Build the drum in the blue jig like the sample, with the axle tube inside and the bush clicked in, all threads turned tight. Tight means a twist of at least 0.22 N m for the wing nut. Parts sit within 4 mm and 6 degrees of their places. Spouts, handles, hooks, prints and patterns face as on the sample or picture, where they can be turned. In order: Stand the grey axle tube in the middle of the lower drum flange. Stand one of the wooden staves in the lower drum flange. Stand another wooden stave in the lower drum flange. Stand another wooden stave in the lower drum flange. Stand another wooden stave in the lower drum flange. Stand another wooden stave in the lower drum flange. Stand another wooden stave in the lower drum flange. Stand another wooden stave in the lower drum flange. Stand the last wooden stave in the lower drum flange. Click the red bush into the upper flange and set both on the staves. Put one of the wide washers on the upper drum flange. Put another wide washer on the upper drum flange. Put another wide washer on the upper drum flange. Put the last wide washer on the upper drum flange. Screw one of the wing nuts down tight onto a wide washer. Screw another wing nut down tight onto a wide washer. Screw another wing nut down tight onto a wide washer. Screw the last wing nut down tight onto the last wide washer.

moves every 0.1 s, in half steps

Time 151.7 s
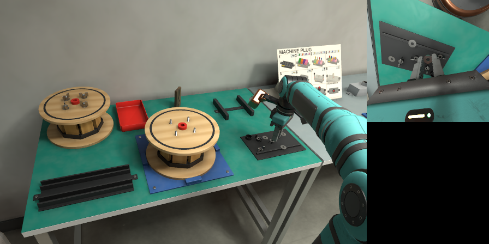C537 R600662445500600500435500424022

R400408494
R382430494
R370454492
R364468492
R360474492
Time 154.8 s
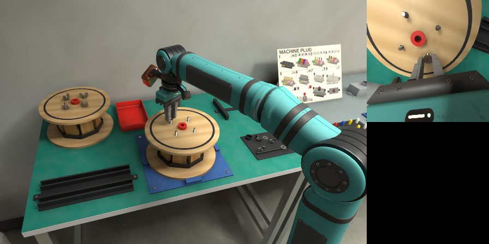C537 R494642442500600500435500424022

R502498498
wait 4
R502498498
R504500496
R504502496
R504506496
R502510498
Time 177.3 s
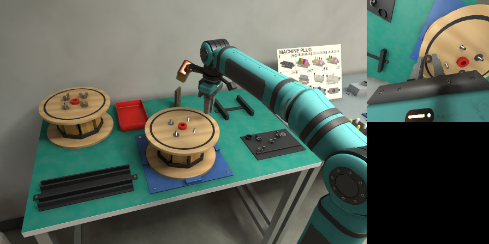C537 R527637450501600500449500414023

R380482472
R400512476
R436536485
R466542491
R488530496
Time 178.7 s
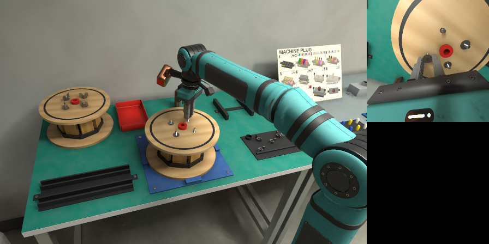C537 R511642447500600500449500414023

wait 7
R500498498
R500500498
R498504498
R500508498
R500510498
R502512498
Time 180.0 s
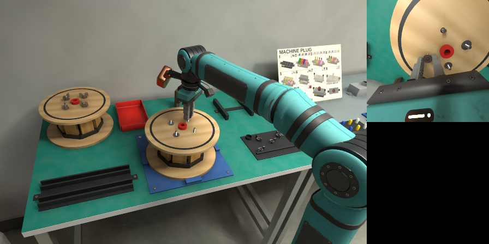C537 R511643447500600500449500414023

R502512498
R502514498
R500514498
R500512498
hold
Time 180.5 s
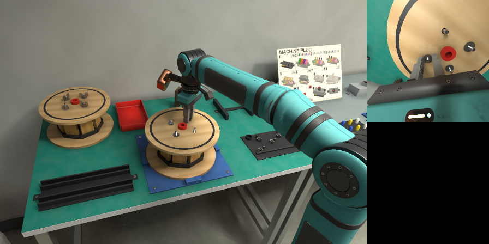C537 R511647447500600500449500414023

hold
hold
R502498498500500500510
hold
hold
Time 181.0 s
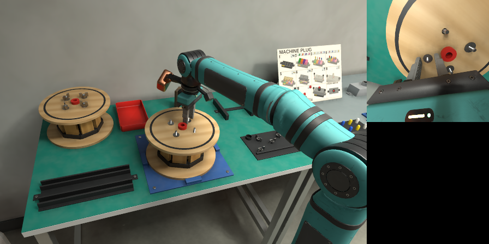C537 R511647447500600500449500414033

hold
R500470498
R502440500
R510404502502498500500
R528390504
R562422513500496500500
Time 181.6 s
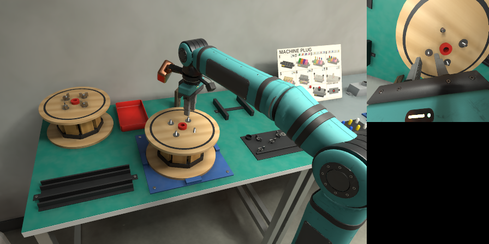C537 R512635448500600500450500413033

R598470520500494500503
R624518528500492500500
R634542528500490500500
R634550530500490500500
R634552530500490498500
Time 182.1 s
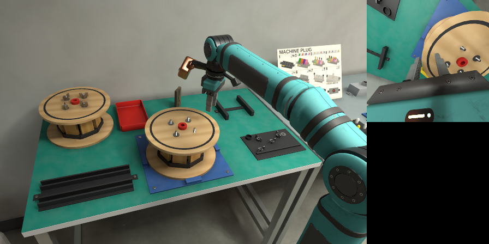C537 R535636453499600500455500411036

R634554530500492498500
R634556530500492498500
R636556530500492498500
R636554530502490498500
R636554528502490498500
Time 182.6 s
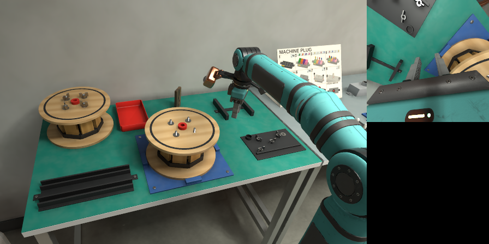C537 R562647459500600500460499408036

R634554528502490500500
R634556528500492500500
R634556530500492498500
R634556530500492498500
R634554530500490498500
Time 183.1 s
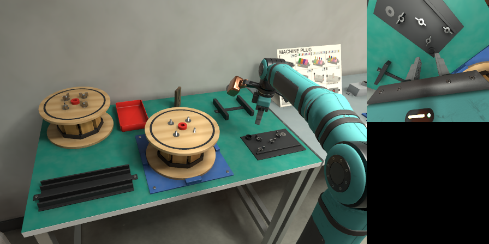C537 R588659465499600500466499406036

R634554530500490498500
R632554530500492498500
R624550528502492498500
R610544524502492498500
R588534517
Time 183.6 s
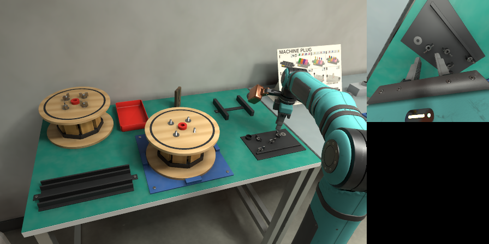C537 R612669471499600500471500404036

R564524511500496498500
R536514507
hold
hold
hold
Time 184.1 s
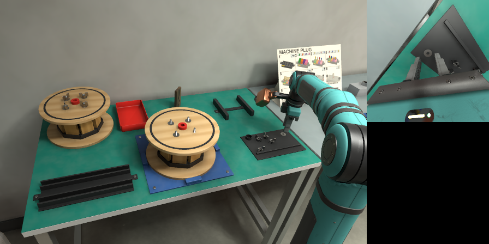C537 R622673473500600500474500404036

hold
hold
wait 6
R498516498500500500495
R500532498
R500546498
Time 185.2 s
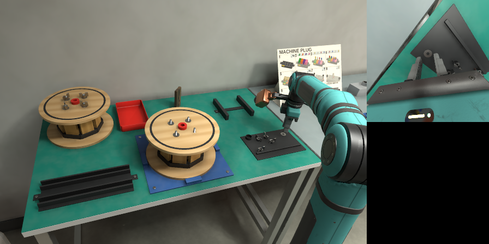C537 R622674473500600500474500404031

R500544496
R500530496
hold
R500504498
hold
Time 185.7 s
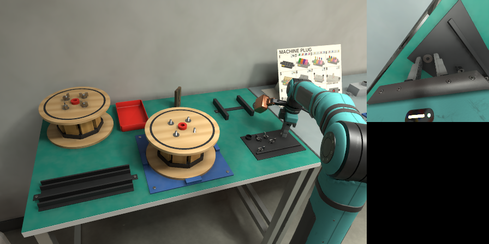C537 R622681473500600500474500404031

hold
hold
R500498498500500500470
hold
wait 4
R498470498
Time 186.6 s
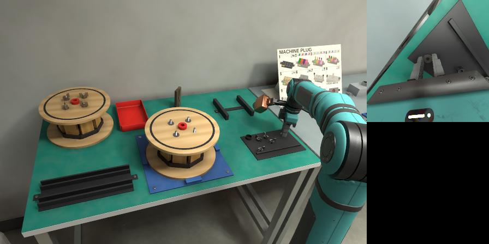C537 R622681473500600500474500404023

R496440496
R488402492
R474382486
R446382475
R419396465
